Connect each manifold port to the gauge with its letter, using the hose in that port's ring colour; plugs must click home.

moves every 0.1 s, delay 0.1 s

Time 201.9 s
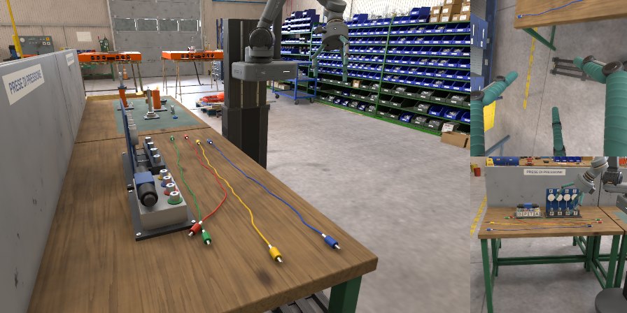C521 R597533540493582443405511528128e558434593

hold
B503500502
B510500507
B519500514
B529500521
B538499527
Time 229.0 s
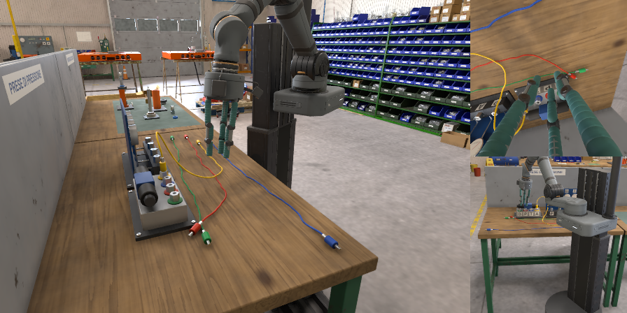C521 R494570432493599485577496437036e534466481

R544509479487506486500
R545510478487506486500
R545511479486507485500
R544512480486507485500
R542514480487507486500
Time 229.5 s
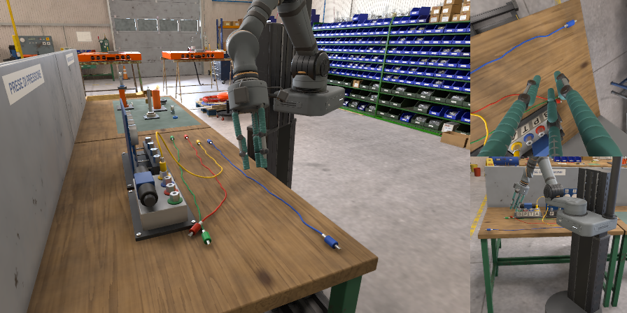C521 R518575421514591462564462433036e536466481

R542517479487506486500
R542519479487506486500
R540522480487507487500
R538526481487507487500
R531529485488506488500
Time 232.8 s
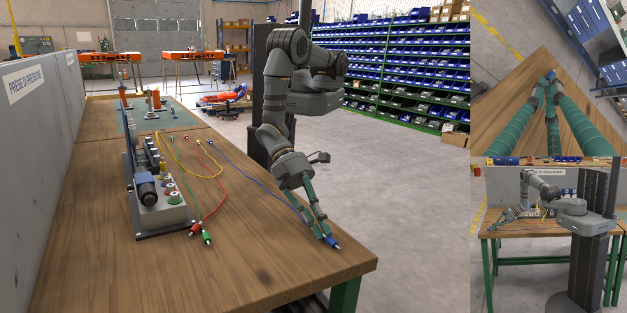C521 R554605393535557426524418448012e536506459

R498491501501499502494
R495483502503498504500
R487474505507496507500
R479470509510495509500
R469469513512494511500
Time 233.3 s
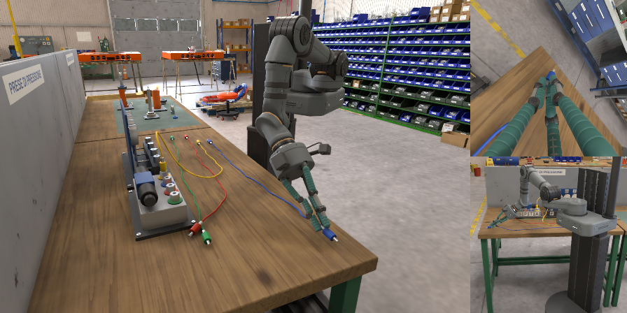C521 R552598394533563430531422445011e538496461

R463471516512493512500
R458473518513493513500
R456476519513493513500
R455479519512493513500
R455481519512493513500
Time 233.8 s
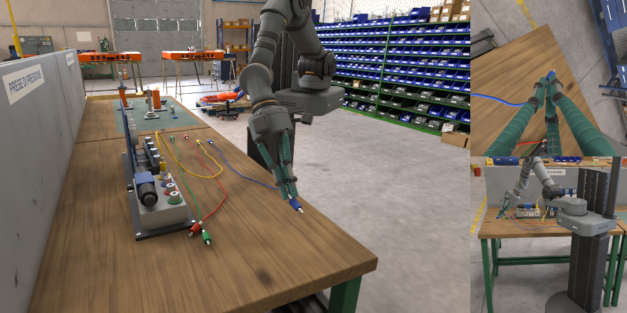C521 R532583403524583450553445435010e536475469

R455482519513494513500
R455483520513494513500
R454485521513494513500
R454486521513493513500
R453487522513493513500
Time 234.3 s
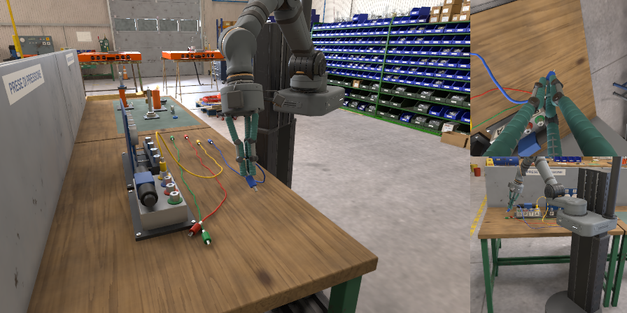C521 R508574413507596471571475434010e532471474

R454488522513494514500
R455490521513494514500
R458492520514493513500
R460494519514493513500
R462496518513493513500
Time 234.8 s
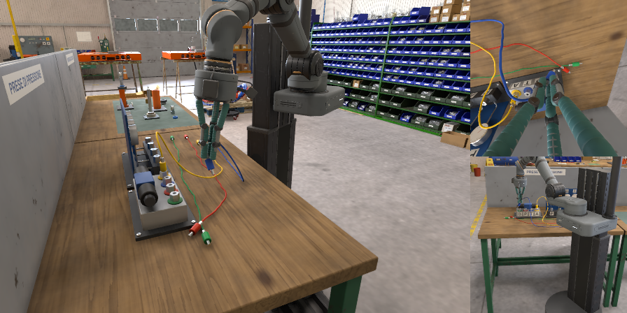C521 R484567423486599493581508441010e528474473

R464499517513494514500
R466502516513494514500
R470506513513493513500
R473509511513493513500
R479514509512494512500
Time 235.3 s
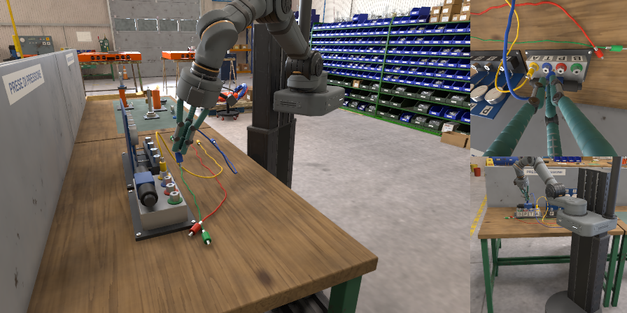C521 R465567432462592512581539457010e526480468

R484516506510495510500
R491515503506497507500
R495512501503498504500
R499507500
hold
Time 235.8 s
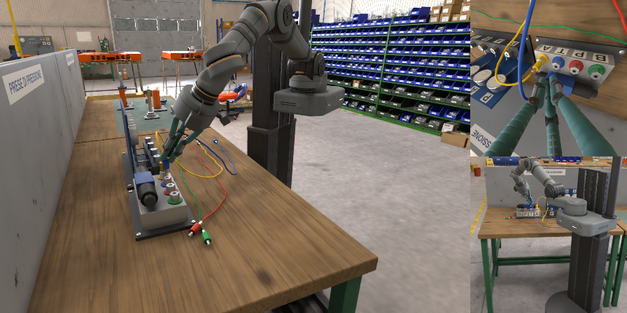C521 R457574434447582521576557470010e526487463

R501500500501500500500
hold
hold
hold
hold
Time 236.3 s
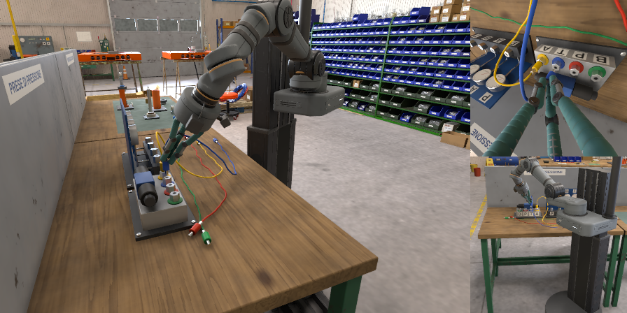C521 R458574434446582522576558471010e527488462

R499503501
R499506501
R499506501
R500505500
R500505500
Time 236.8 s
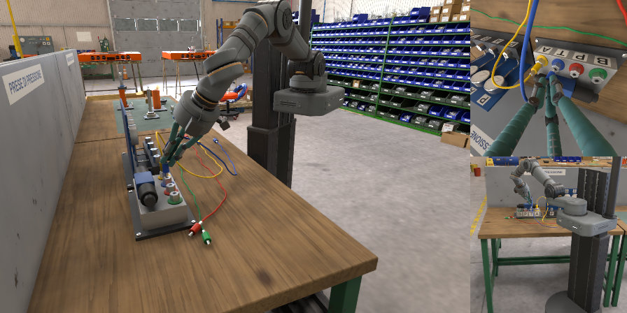C521 R457576434447582522576558471010e526489462

R500506500
R500508500
R500508500
R500507501
hold
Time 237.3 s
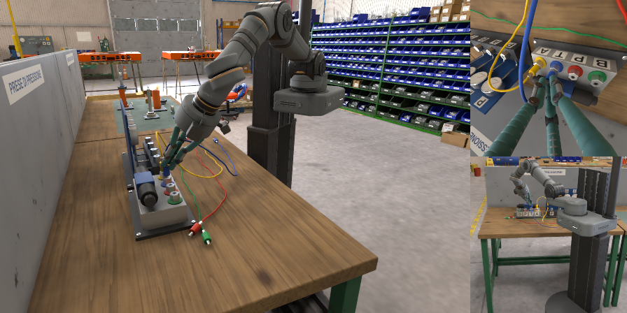C521 R457579434446581522576558471010e526490461

hold
R499507501
R499510501
R499513501
R499517501
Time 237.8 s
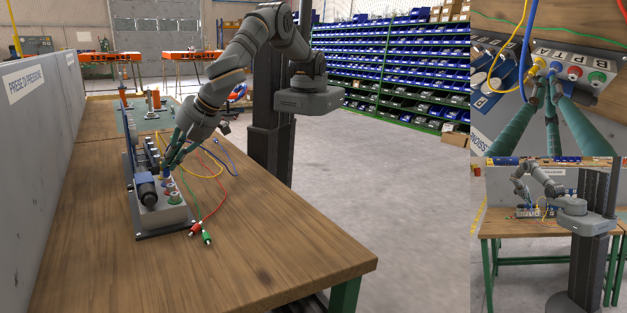C521 R457579434445581522575559471010e526491461

R499520501
R499520501
R499519501
R499518501
R499513501
